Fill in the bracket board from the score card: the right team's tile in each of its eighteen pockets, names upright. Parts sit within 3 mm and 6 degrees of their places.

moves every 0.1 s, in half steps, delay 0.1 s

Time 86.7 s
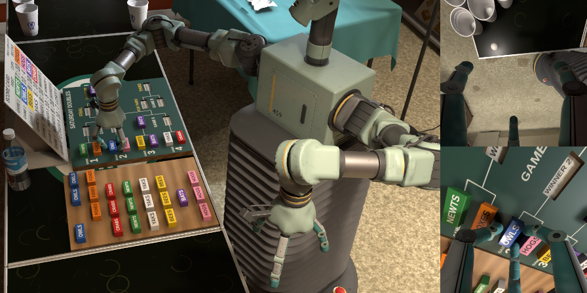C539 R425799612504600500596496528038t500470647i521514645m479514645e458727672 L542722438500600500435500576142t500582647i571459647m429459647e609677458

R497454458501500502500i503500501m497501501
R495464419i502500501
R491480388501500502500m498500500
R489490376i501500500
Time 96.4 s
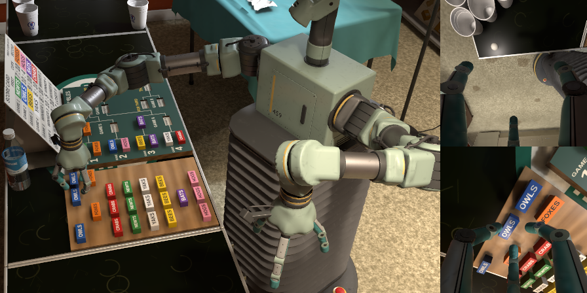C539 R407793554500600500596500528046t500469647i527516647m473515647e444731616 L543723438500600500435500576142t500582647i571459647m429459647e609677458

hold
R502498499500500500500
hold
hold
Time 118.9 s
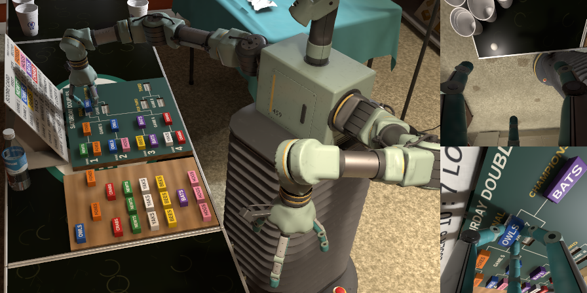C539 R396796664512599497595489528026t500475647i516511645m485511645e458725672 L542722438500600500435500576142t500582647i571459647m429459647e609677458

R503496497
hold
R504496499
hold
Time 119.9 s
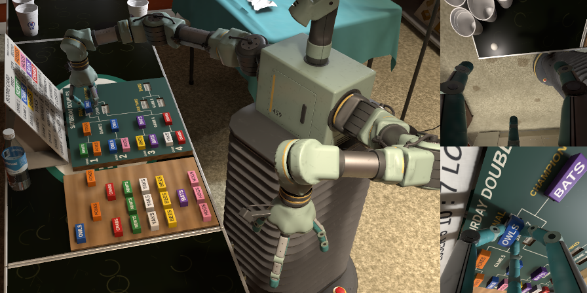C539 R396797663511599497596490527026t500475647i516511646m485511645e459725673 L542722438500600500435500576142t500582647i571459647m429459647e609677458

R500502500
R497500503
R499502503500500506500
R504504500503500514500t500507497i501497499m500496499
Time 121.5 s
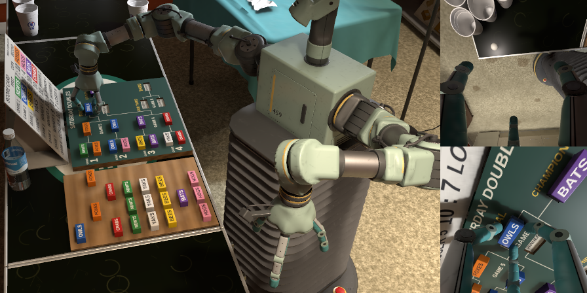C539 R396799663495600499596505527046t500469647i527515647m472516646e465722682 L542722438500600500435500576142t500582647i571459647m429459647e609677458

R555462436i499500500m502499500
R574478414
R583488404499500498500
R586494401
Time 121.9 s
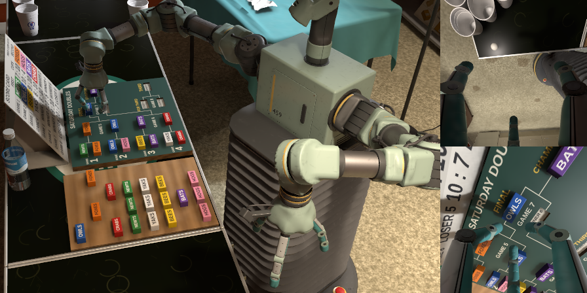C539 R404792653494600500596506527046t500470647i527516647m473516646e468718686 L542722438500600500435500576142t500582647i571459647m429459647e609677458

R586498401
R586498401
R584498401499500498500
R584496400
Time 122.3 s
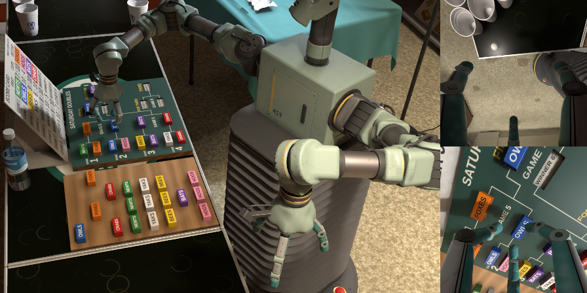C539 R421792633495600500596505527045t500470647i527516647m473515646e468718686 L542722438500600500435500576142t500582647i571459647m429459647e609677458

R584498401499500496500
R586498401
R584498401
R584496401e455528438
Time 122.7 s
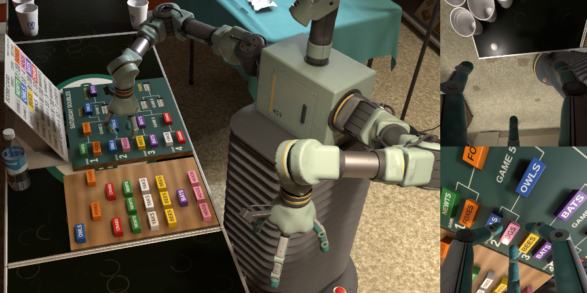C539 R435792617496600499596504527045t500470647i527516647m473515646e464722682 L542722438500600500435500576142t500582647i571459647m429459647e609677458

R584496401499500498500e452532426
R584496401501498497500e449536412
R584498401e450540403
R584498401
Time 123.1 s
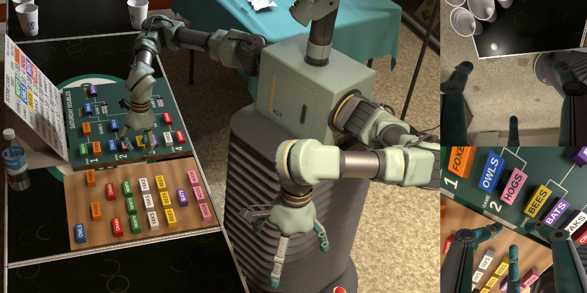C539 R450792599497600500596503527045t500470647i527516647m473515646e456727669 L542722438500600500435500576142t500582647i571459647m429459647e609677458

R585498403499500498500
R584496401
R585498403499500498500
R584498401499500498500
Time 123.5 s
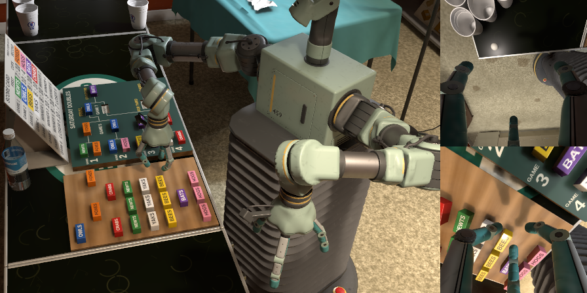C539 R465792581498600500596502527045t500470647i527516647m473515646e448735649 L542723438500600500435500576142t500582647i571459647m429459647e609677458

R583498404
R574500414499500498500
R563502429
R544510453499500498500
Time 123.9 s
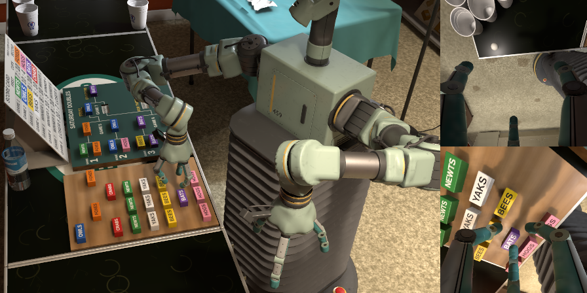C539 R480792563499600500596501527045t500470647i527516647m473515646e446740623 L543723438500600500435500576142t500582647i571459647m429459647e609677458

R526516473
R512514491
hold
hold
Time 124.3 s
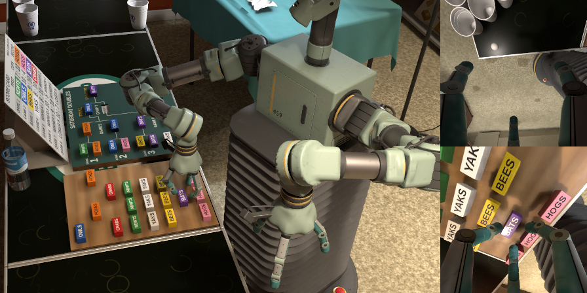C539 R486794556499600500596500527045t500470647i527516647m473515646e447744614 L543723438500600500435500576142t500582647i571459647m429459647e609677458

hold
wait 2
R499500503
R497500503
hold
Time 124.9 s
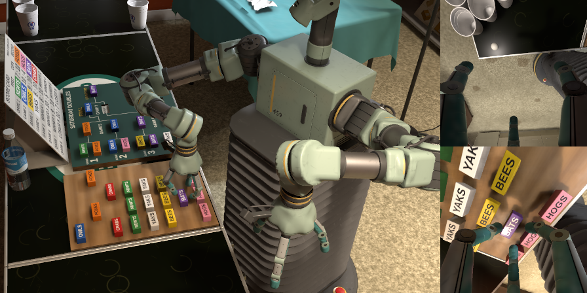C539 R486795556500600500596500527045t500470647i527516647m473515646e447744614 L543723438500600500435500576142t500582647i571459647m429459647e609677458

hold
hold
R501514504
R500528506t500505500i496498500m503498500
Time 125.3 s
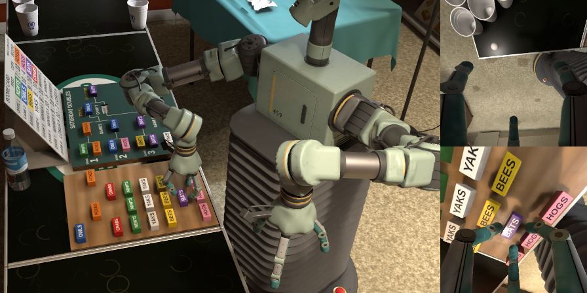C539 R486795556500600500596500527045t500470647i527516647m473515646e447744614 L543723438500600500435500576142t500582647i571459647m429459647e609677458

R500534506t500506500i496497500m504498500
R500524504t500506500i496497500m504498500
R501512502t500505500i495497500m504498500
Rt500501500i499500500m504498500
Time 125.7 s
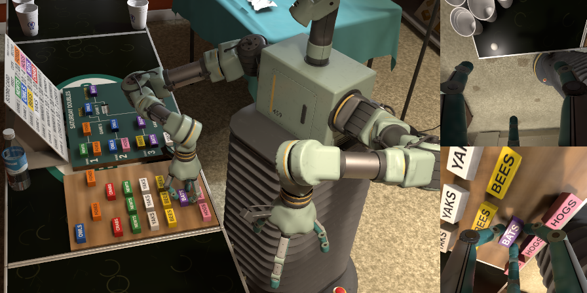C539 R486800557500600500596500527036t500475647i523513647m477514647e448747616 L543723438500600500435500576142t500582647i571459647m429459647e609677458

Rm504497500
Rt500505498i496496498m503497499
Rt500509497i492494497m506495497
R501494502
R501476502m505495497
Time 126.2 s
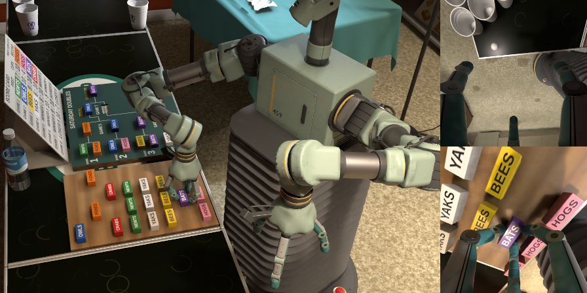C539 R486801557499600500596501527030t500476647i519512646m481513646e448747616 L543723438500600500435500576142t500582647i571459647m429459647e609677458

R496456506t500508497i498495498m503495498
R481442529499500498500i499495499m501495499
R462442557i497495498m502496499
R445460585
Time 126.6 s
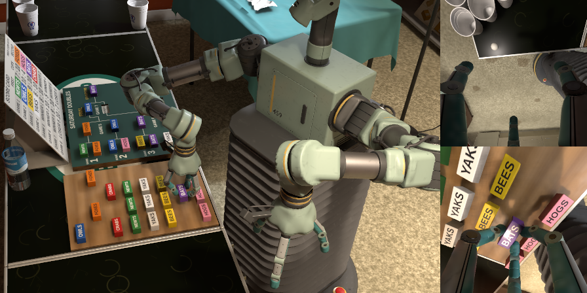C539 R484794560500600500596500527027t500476647i516512645m483512645e446741621 L543723438500600500435500576142t500582647i571459647m429459647e609677458

R435480600499500498500
R429494606499500496500
R428498609
R427498607501500497500
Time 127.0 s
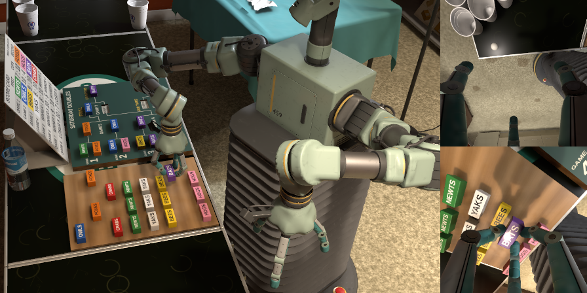C539 R474790575501600499596499527026t500476647i515512645m484512645e447737640 L543722438500600500435500576142t500582647i571459647m429459647e609677458

R429498606501500497500
R429496606499500496500
R429498606
R427498607499500498500
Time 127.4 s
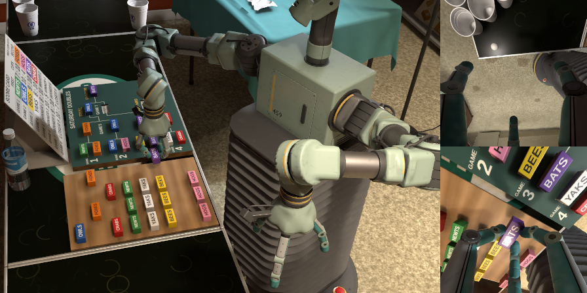C539 R459790597504600498596496527025t500477647i515512645m484512645e457727670 L542722438500600500435500576142t500582647i571459647m429459647e609677458

R429498606501500497500
R429496606500500496500
R429498606
R429498606499500498500
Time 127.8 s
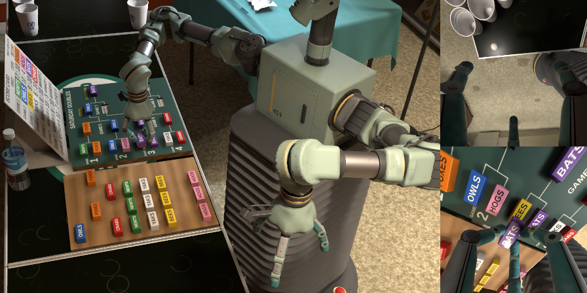C539 R447790614506600498596494527025t500477647i515512645m484512645e464721681 L542722438500600500435500576142t500582647i571459647m429459647e609677458

R429498606499500498500
R430498608499500498500
R429496606499500498500
R429496606499500498500
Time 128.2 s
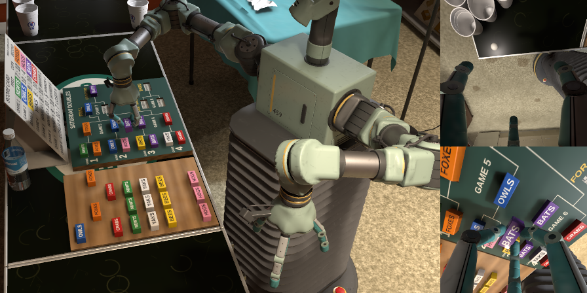C539 R433790633508600497596493527025t500477647i515512645m484512645e471716689 L542722438500600500435500576142t500582647i571459647m429459647e609677458

R429496606501500497500
R431498606501498497500i499495499
R433500600499498498500
R442508589499500498500
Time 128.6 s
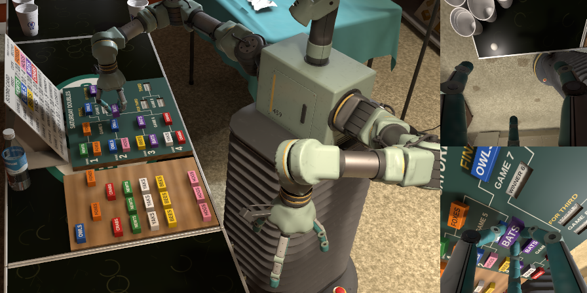C539 R420790652510599497596491528025t500477647i515512645m484512645e473715690 L542722438500600500435500576142t500582647i571459647m429459647e609677458

R453516574499500498500
R471524547
R485528523502500499500
R497520508
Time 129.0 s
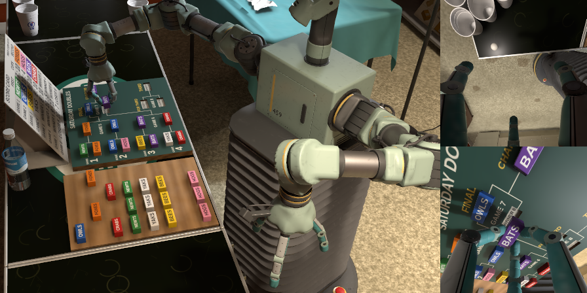C539 R411793666512599496595489528026t500476647i515512645m484512645e470718687 L542722438500600500435500576142t500582647i571459647m429459647e609677458

hold
Rm501495499
hold
hold
